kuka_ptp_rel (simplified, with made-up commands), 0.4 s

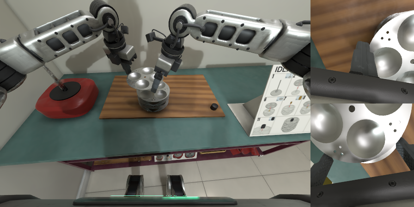R joints 95 25 -87 95 -86 79 1, 467 -18 186, 10 25 -96, 93 -37 0, 110. L joints 86 31 -75 88 -101 92 27, 533 122 186, 21 -9 -97, -45 -89 -1, 0. Torso joints 365. Base. Head 0 50. Camera 117 0 454, 64 0 -77, 0 -100 0

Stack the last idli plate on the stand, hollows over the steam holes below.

R: PTP_REL {A1 -2.25, A2 4.57, A3 0.48, A4 -0.47, A5 1.40, A6 0.09, A7 -13.16}
R: GRIP(109.7)
L: PTP_REL {A1 -0.85, A2 -2.98, A3 -1.28, A4 2.38, A5 -2.47, A6 0.48, A7 12.73}
